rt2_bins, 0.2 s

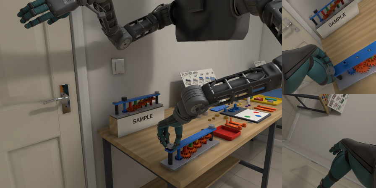R 744 -135 534, 53 -72 -44, 75 64 -15, 96, tips 15 -12 123, 21 106 124, 4 106 125, -13 107 122. L 413 132 93, 1 1 -100, -3 100 0, 22, tips 16 -28 124, 24 -65 125, 6 -65 125, -10 -40 66. Base. Camera 923 579 451, -62 -75 -23, -77 64 -2

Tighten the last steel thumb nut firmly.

0 128 128 128 128 128 128 0 128 128 128 128 128 128 128 128 128 128 128 128 127 127 128 126 129 51 238 129 126 127 128 129 128 128 129 128 128 128 126 128 128 128
